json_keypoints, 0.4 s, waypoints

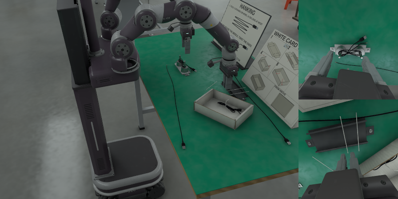R 541 -279 49, 2 0 -100, -1 -100 0, 13. L 447 57 122, 1 0 -100, -16 -99 0, 80. Base. Camera -77 -1397 838, 16 81 -56, 97 -24 -7
{"right": {"points": [538.3, -278.9, 169.2, 540.9, -262.6, 49.2, 540.4, -295.5, 49.3]}, "left": {"points": [445.6, 57.6, 242.3, 438.4, 8.2, 122.3, 454.6, 106.7, 122.3]}, "base": [0.0, 0.0, 0.000]}

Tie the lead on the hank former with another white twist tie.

{"right": {"points": [534.3, -279.3, 142.0, 537.0, -262.8, 22.1, 536.5, -295.7, 22.1]}, "left": {"points": [444.8, 57.9, 242.6, 437.8, 8.5, 122.6, 453.9, 107.0, 122.7]}, "base": [-0.2, -0.1, 0.000]}
